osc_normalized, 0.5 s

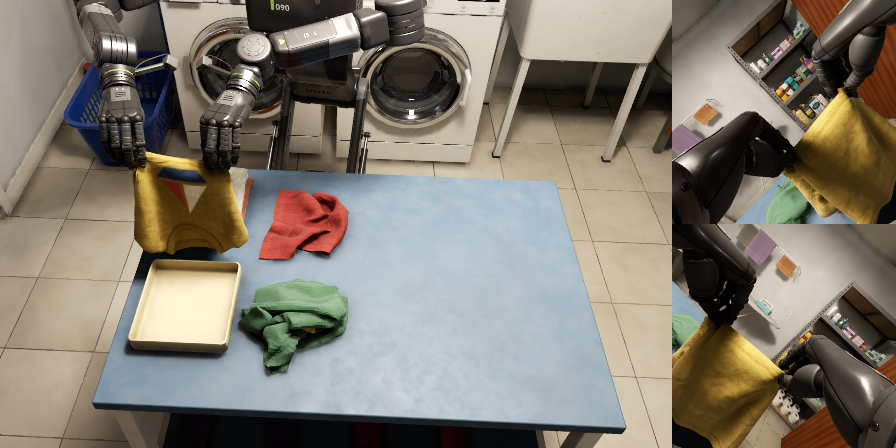R 702 -170 261, 49 17 -85, 75 41 52, 0, tips 12 47 123, 23 58 127, 2 53 128, -12 47 122, -27 49 109. L 681 -28 261, 52 -3 -85, -84 17 -52, 0, tips 19 -39 125, 22 -55 127, 5 -53 125, -13 -47 121, -28 -49 109. Base. Camera 1511 344 1034, -68 -11 -73, -18 98 2

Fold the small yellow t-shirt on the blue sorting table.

[0.044, 0.004, -0.030, 0.013, -0.037, 0.002, 1.00, 0.000, 0.000, 0.000, 0.000, 0.000, 0.000, 0.000, 0.000, 0.000, 0.000, 0.000, 0.000, 0.000, 0.000, 0.000, 0.045, 0.006, -0.028, 0.012, -0.039, -0.001, 1.00, 0.000, 0.000, 0.000, 0.000, 0.000, 0.000, 0.000, 0.000, 0.000, 0.000, 0.000, 0.000, 0.000, 0.000, 0.000, 0.000, 0.000, 0.000]
